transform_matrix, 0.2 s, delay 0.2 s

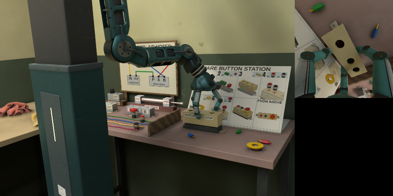R 385 -131 64, 0 0 -100, -65 76 0, 66, tips 0 -40 152, 39 22 153, -34 20 152. Base. Camera -522 -747 366, 68 70 -21, 71 -71 -6
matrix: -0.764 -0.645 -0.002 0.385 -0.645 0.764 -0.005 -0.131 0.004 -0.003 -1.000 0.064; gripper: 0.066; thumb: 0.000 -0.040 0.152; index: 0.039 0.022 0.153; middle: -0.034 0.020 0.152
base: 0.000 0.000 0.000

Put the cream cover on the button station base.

matrix: -0.769 -0.639 -0.010 0.384 -0.639 0.769 -0.007 -0.131 0.012 0.001 -1.000 0.057; gripper: 0.051; thumb: 0.000 -0.038 0.152; index: 0.028 0.018 0.151; middle: -0.027 0.021 0.151
